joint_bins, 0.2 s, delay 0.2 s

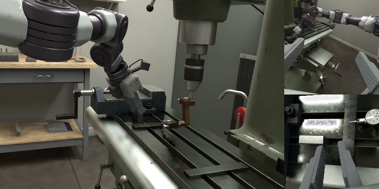R joints 64 65 -58 76 -66 -31 -62, 604 -560 38, 46 -27 -84, -50 -86 0, 25. L joints 78 42 -53 96 -52 52 -113, 474 29 349, -30 -94 -15, -95 31 -2, 104. Torso joints 797. Camera -198 -878 306, 91 35 -24, 38 -92 7

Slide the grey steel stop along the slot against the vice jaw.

127 121 126 117 135 128 121 0 128 128 128 128 128 128 128 255 128
